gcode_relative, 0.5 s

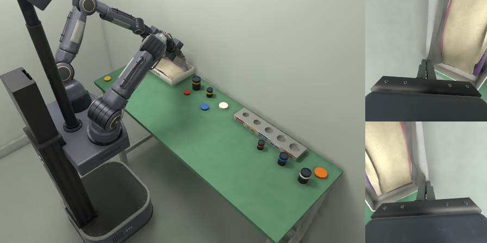R 681 19 966, 63 2 -77, 77 3 63, 2. L 675 209 965, 63 3 -77, -77 -2 -63, 2. Base. Camera -307 -1140 2002, 45 53 -72, 75 -66 -2

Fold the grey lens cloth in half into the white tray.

T1 G91 G1 X-23.4 Y0.0 Z-16.2 A-0.1 B2.8 C-0.1 S2.7
T2 G91 G1 X-23.3 Y0.1 Z-14.9 A-0.3 B2.8 C-0.2 S2.1
